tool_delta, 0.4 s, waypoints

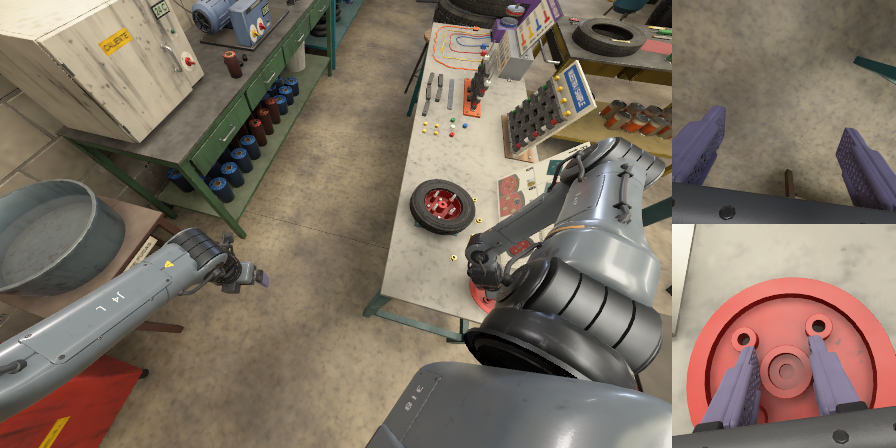R 562 793 163, 64 77 -8, -12 0 -99, 42. L -257 658 160, 3 100 3, 100 -3 2, 94. Base. Camera 818, 0 88 47, 100 0 0

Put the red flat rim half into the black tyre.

R504499495500500500490 B500500500
